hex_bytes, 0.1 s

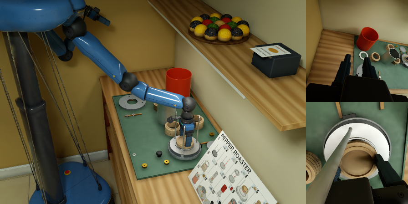R 183 1071 1272, 0 100 0, 26 0 -97, 78. L -280 662 1915, 84 55 6, 15 -13 -98, 28. Base. Camera 1156, 1 55 84, 100 -1 0

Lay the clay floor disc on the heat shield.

80480281D8008008003ED800800800800800800B33800800800
